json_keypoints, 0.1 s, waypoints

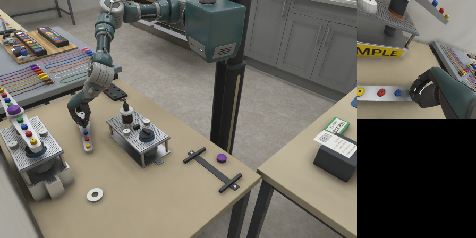R 626 56 843, -1 0 -100, 85 -53 -1, 1, tips 15 37 125, 24 54 126, 6 53 125, -10 41 60, -22 41 54. Base. Camera 666 937 1458, -36 -71 -60, -89 46 -1
{"arm": {"points": [627.9, 56.0, 963.3, 617.3, 61.8, 843.5, 635.4, 50.4, 843.2], "thumb": [14.7, 37.3, 124.7], "index": [24.1, 53.8, 125.7], "middle": [6.1, 53.5, 125.2], "ring": [-10.0, 41.1, 60.1], "little": [-21.7, 40.6, 54.4]}, "base": [0.0, 0.0, 0.000]}

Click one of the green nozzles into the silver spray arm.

{"arm": {"points": [628.4, 54.9, 960.3, 618.2, 60.2, 840.4, 635.1, 49.5, 840.2], "thumb": [16.6, 43.5, 122.7], "index": [22.5, 49.2, 124.0], "middle": [6.1, 52.0, 124.1], "ring": [-10.0, 42.1, 59.1], "little": [-20.7, 40.6, 53.4]}, "base": [-0.1, -0.2, -0.001]}
